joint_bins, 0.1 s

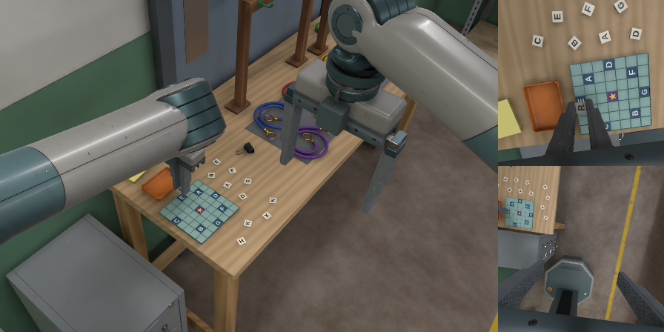R joints 109 22 -85 98 109 -100 78, 562 -57 487, 0 0 -100, 0 -100 0, 128. L joints 90 -14 132 75 77 50 123, 667 362 50, -1 0 -100, -1 -100 0, 18. Torso joints 829. Camera 121 -224 989, 56 39 -73, 62 -78 6

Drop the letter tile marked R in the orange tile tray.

128 128 128 128 128 128 128 255 126 134 128 124 127 128 126 19 128
